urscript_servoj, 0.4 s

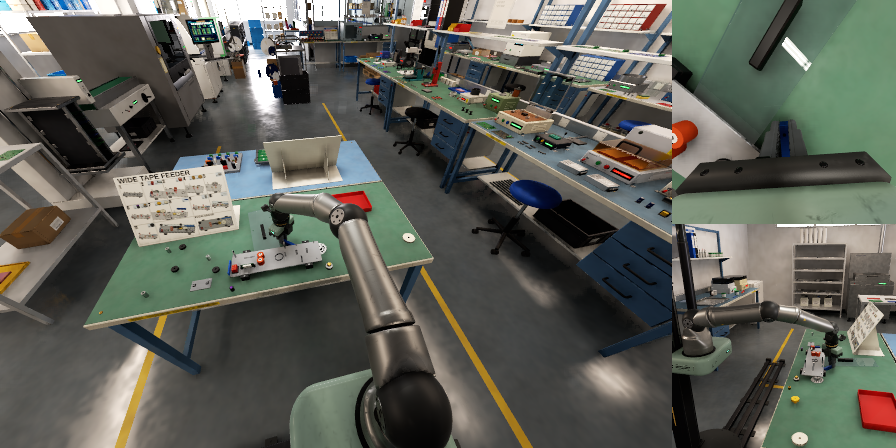R joints 3 77 47 55 -50 59 -12, 719 217 818, 8 10 -99, 76 -65 0, 12. Torso joints 550. Base. Camera 13 132 1566, 70 -16 -70, -22 -98 0
servoj([0.0497, 1.3374, 0.8280, 0.9569, -0.8718, 1.0314, -0.2027])
rq_move(228)
set_torso([0.550])
set_base([0.000, 0.000, 0.0000])

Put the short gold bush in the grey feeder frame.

servoj([-0.0087, 1.4255, 0.8555, 0.7180, -0.8522, 1.1234, -0.3987])
rq_move(255)
